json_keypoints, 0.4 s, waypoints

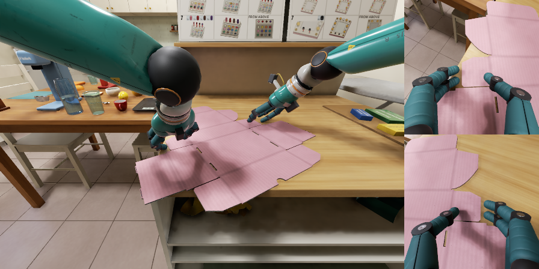R 694 -196 846, 47 40 -78, 55 -83 -10, 45, tips 0 -32 145, 12 30 146, -12 30 146. L 551 76 846, 60 17 -78, 39 -92 10, 45, tips 0 31 146, 12 -30 147, -12 -30 146. Base. Head 0 30. Camera 199 0 1063, 87 0 -50, 0 -100 0
{"right": {"points": [637.0, -244.6, 940.1, 676.0, -169.5, 849.1, 711.3, -223.2, 842.8], "thumb": [0.0, -31.6, 145.3], "index": [11.5, 30.1, 146.5], "middle": [-11.5, 30.1, 146.4]}, "left": {"points": [478.6, 55.8, 939.5, 563.5, 46.4, 849.3, 538.5, 105.4, 842.6], "thumb": [0.0, 31.4, 145.7], "index": [11.5, -30.3, 146.6], "middle": [-11.5, -30.2, 146.4]}, "base": [0.0, 0.0, 0.000], "head": [-0.002, 0.522]}

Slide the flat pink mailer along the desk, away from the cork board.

{"right": {"points": [634.2, -244.6, 939.6, 673.2, -169.3, 848.6, 708.6, -223.4, 842.2], "thumb": [0.0, -31.8, 145.4], "index": [11.5, 30.2, 146.5], "middle": [-11.5, 30.3, 146.5]}, "left": {"points": [476.7, 53.7, 937.8, 561.6, 43.9, 847.6, 536.4, 103.5, 840.8], "thumb": [0.0, 31.4, 145.5], "index": [11.5, -30.1, 146.8], "middle": [-11.5, -30.1, 146.8]}, "base": [-0.1, -0.1, 0.000]}
